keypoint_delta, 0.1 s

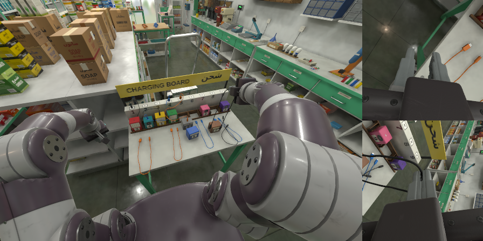R 232 311 469, -3 49 87, -2 -87 49, 2. L -418 537 358, -23 95 23, 72 0 69, 26. Base. Camera 770, 0 74 67, 100 0 0

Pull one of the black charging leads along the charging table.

R498500501499495502500503497 L500500500500500500500500500 B500500500
